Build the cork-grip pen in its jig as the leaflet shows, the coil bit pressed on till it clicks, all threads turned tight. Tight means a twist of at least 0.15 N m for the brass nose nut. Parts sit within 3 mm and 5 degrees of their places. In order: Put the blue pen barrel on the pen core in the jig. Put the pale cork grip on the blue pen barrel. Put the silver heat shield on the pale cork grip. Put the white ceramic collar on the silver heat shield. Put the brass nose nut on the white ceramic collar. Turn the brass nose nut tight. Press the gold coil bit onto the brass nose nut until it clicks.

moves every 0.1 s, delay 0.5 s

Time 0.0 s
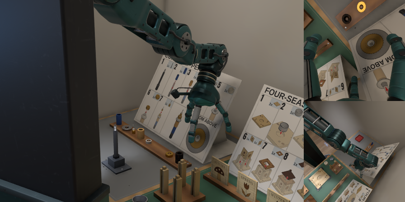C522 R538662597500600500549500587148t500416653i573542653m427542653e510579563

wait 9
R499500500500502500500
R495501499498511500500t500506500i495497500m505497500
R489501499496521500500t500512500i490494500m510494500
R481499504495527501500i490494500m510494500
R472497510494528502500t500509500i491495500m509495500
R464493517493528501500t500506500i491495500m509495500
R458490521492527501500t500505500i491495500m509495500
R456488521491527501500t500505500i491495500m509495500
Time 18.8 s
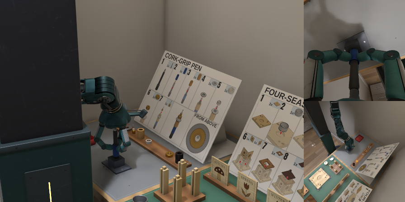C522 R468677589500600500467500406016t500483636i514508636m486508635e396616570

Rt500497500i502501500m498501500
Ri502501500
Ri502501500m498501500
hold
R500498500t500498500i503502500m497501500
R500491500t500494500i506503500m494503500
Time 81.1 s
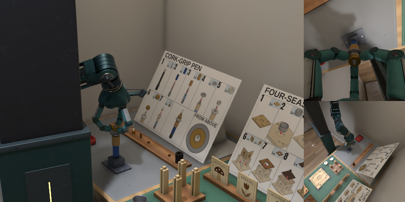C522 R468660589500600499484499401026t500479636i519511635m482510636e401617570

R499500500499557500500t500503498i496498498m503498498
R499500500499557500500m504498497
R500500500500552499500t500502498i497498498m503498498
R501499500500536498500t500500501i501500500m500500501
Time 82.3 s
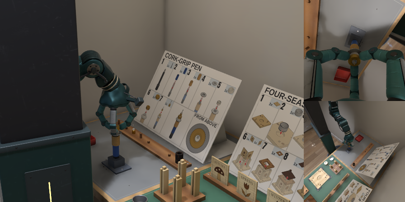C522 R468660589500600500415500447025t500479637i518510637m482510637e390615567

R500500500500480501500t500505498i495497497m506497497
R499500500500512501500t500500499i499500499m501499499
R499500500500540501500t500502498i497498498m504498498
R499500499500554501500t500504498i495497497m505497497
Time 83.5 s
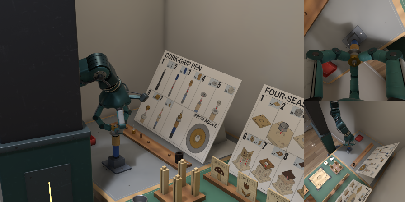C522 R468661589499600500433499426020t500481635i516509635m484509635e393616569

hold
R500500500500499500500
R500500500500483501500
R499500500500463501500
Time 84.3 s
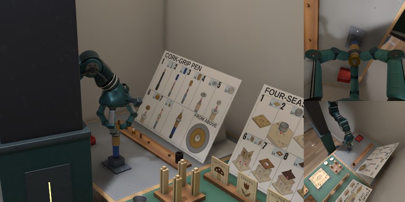C522 R469660589500600500409500459025t500479636i518511635m482510636e389615566

R500500500501453500500i500500501
R500500500500472501500t500503499i497498498m503498498
R500500500500502501500t500502500i498499500m502499500
R500500500500533501500t500502499i497498499m503498499
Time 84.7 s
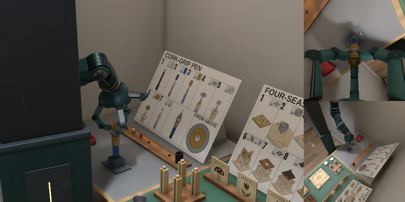C522 R468660589500600499452499412026t500479636i518511635m482511636e396616569

R498500499500552501500t500504498i494497497m506497497
R498500500500558500500t500507496i491495494m509495494
R499500500499558499500t500506497i493496495m507496495
R500499500499557499500i494496497m506496497
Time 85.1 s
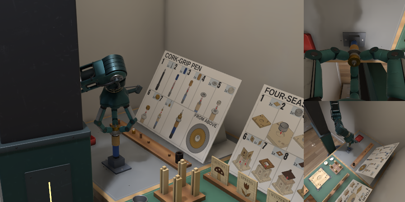C522 R469660589501600500515500401026t500479636i519511636m482511636e406617570

R501499500500546499500t500502499i497498499m503498499
R502499500500529498500t500499500i500500501m500500501
R501499500500502499500i501500500m499500500
R500500500500473500500t500498499i501501499m499501499
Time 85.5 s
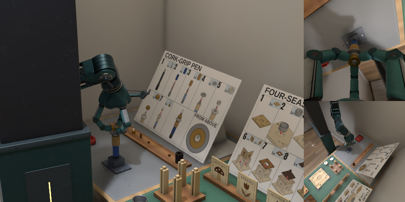C522 R468661589499600500455500411021t500481635i516509635m484509635e396616570

R500500500500454500500t500499499
R500500500500445500500t500499500
R501500500500443500500
R501500500501442500500
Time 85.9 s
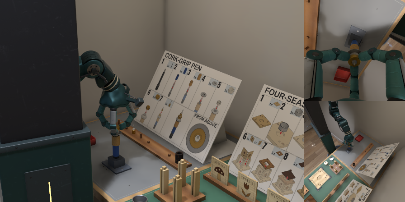C522 R468660589500600500410500456021t500481636i516509636m484509636e390615566

R501499500501449500500t500500501i501501501m499500501
R500499500500466501500t500503499i497498499m503498499
R500500500500492501500t500506497i493496496m507496496
R500501500500524501500t500507496i492495495m509495495
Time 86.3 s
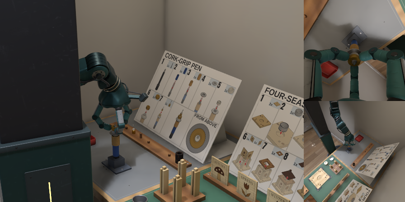C522 R468660589500600499446499416025t500479635i518510635m482510635e395616569

R499501500500547501500t500504498i496497497m505497497
R499500500500557500500i496498499m505497498
R499500500500558500500t500504499
R499500500500557499500i495497498
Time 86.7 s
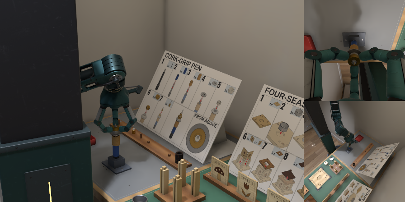C522 R469660589501600500513500401025t500479636i518510635m482510635e406617570

R500500500499550499500t500503499i497498498m503498498
R501500500500533499500t500500499i499500499m501499499
R501500500500511499500t500499500i501500500m499500500
R500500500500482500500t500498500i501501500m499501500
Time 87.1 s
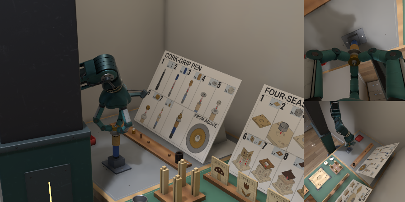C522 R469661589499600500460500408020t500481635i516509634m484509635e398616570

R500500500499459500500
R501500500500447500500
R501500501501443500500m500500499
R501500500501442500500t500500499
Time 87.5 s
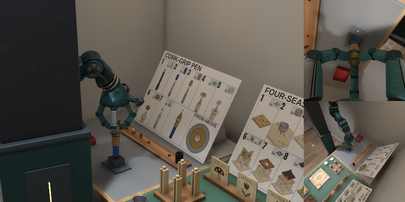C522 R468660589499600500411500454021t500481636i516509635m484509635e390615567

R500500500501445500500t500501501i500500502m501500501
R500500500500461500500t500503499i498499499m503498499
R500500500500483501500t500506498i494496497m506496497
R500500500500515501500t500506497i493496495m507496495
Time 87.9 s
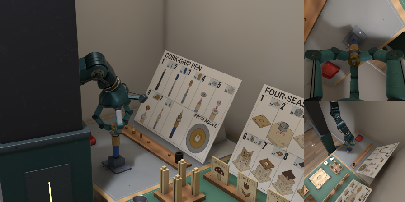C522 R468661589499600499441499419024t500479636i517510635m482510635e394616569

R500500500500542501500m506497497
R499500499500555500500t500504498i494497497
R499499499500557500500i495497498
R499499500500557500500t500503499i496498498m505497498
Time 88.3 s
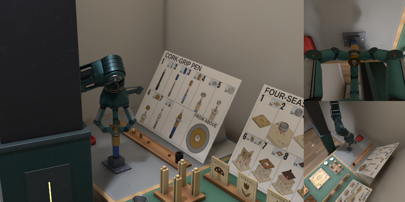C522 R469661589501600500510500401024t500480636i517510636m483510636e405617570

R500500501499554499500t500502499i497498498m503498498
R501500501499540499500t500501499i499499499m501499499
R501499500500520499500t500499500i500500499m500500499
R500500500500490499500i501500500m499501500
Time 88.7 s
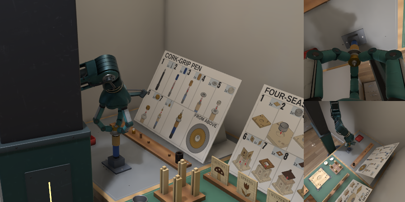C522 R469661589499600500466500406020t500482635i516509635m484509635e398616570

R499500500500464500500t500498500i501501500m499501500
R500500500500449500500
R501500500500444500500
R501500500501443500500
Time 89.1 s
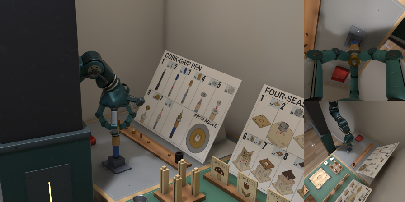C522 R468661589499600500412499452021t500481636i516509635m483510635e390615567

R501499500501442500500t500501501i500500501m500500501
R501499500501455500500t500502500i498499500m502499500
R501500500500474501500t500505498i494497497m506497497
R500500499500489501500t500508496i490495494m510494494
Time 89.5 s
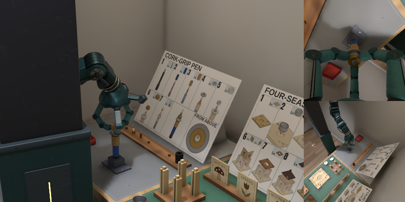C522 R468661589499600500437499423025t500479636i518510635m482510636e393616569

Rt500506497i493496495m508495495
Ri494497497m506496497
R500500500t500503499i496498498m504498498
Rt500502499i498499499m502499499
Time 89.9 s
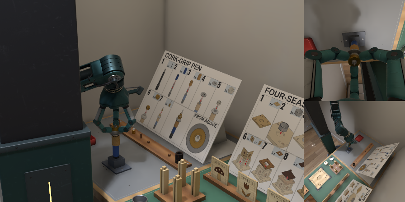C522 R469660590501600501508500400024t500480636i518510636m482510636e405617570

R500500500499516500500t500501499i499499499
R500500500499539500500i499500500m501499500
R499500500500554500500t500500499m501500500
R499500500500558500500t500501500
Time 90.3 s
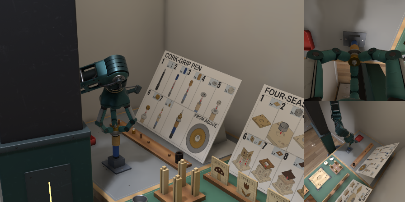C522 R468661589500600501518501402020t500482636i516509635m484509636e407617570

R499500500500557500500
R500500500500556499500t500501500i499500500
R501500500500544498500
R501500500500526499500t500500499i500500499m500500499
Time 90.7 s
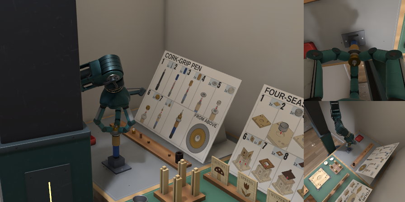C522 R469661589499600500482500402022t500481636i517510636m483510636e403617570

R500500500499499500500t500499500i501501500m499500500
R499500500499471500500t500498500i502501500m498501500
R500500500500452500500t500498500
R501500500501445500500
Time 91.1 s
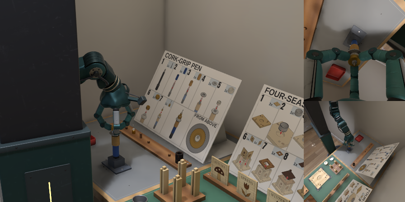C522 R468661589499600501416499445022t500481636i517510636m483510636e391615568

R501500500501443500500t500499500
R501500500501442500500t500499500
R501499500501450500500t500501500m501500500
R500499500500468500500t500503499i496498498m504498498
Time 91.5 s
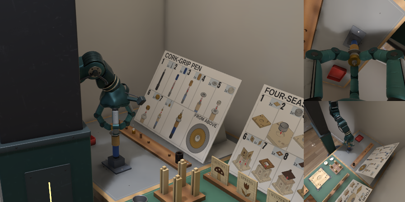C522 R468661589499600500425499434025t500479636i518510636m482511636e391615568

R499500500500495501500t500501500i499500500m501500500
R499501500500527501500t500503499i496497498m504497498
R499501500500550501500t500504498i494497497m507496496
R499500500500558500500
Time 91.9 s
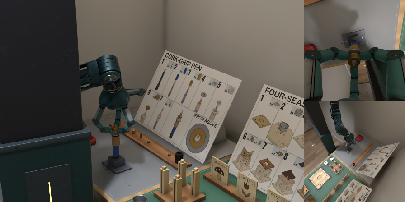C522 R469661589501600500497500400027t500478636i519511636m481511636e401617570

R500499500500558500500t500504498i494497497
R500499500500556500500i495497497
R501499501500549499500t500502499i497498498m503498498
R501499501499532498500t500501500i499500500m501500500
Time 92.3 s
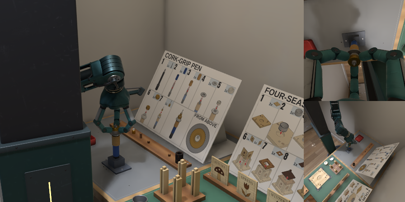C522 R469661589500600500489500401022t500480636i516510635m483510636e404617570

R500499500499508499500t500499500i501500500m499500500
R500500500500479500500t500498500i501501500m499501500
R500500500500457500500
R501500500500447500500
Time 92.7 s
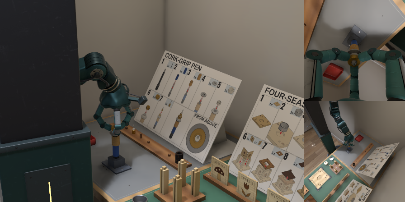C522 R468661589498600500420499440021t500481635i516509635m484509635e392616568

R501500500501443500500
R501500500501442500500i500500499
R501499500501446500500t500501501i501500501
R500499500500463501500t500503499i497499499m503498498
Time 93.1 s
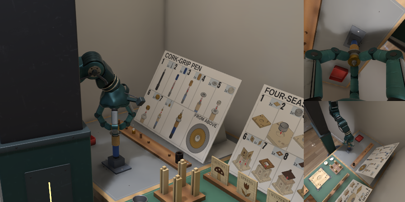C522 R468661589499600500422499438024t500479636i517510635m482510636e390615567

R500500500500486501500t500506497i494496497m507496496
R499501500500518501500t500507496i490494494m510494494
R499500500500544501500t500505498i494496497m507496497
R499500499500556500500t500504498i495497497m505497497
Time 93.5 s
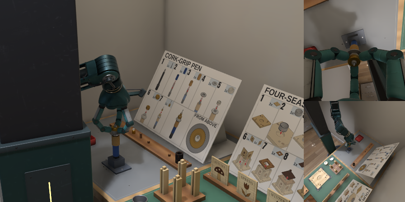C522 R469661589501600500491500400025t500479636i517510635m482510636e400617570

R499500500499558500500t500503499
R500500500499557500500t500502499i497498498m504498498
R501500500500553499500t500501499i498499499m502499499
R501500500500537498500t500501500i499500500m501499500
